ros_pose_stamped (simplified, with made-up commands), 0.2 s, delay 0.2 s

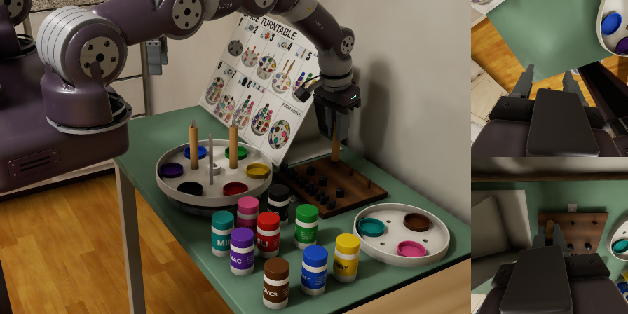R 650 -174 97, 17 0 -99, 3 -100 0, 17. L 411 197 200, 1 0 -100, -67 -74 0, 60. Base. Camera -275 -1000 704, 53 69 -48, 79 -61 0
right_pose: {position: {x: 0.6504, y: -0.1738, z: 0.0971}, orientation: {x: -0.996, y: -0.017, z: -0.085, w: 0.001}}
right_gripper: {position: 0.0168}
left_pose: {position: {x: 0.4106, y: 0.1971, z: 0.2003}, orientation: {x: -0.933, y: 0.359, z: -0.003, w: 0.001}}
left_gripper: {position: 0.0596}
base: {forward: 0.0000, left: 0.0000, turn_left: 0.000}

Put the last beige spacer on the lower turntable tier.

right_pose: {position: {x: 0.6366, y: -0.1718, z: 0.1314}, orientation: {x: -0.996, y: -0.023, z: -0.085, w: 0.001}}
right_gripper: {position: 0.0000}
left_pose: {position: {x: 0.4105, y: 0.1972, z: 0.2003}, orientation: {x: -0.933, y: 0.359, z: -0.003, w: 0.001}}
base: {forward: 0.0001, left: 0.0000, turn_left: 0.000}
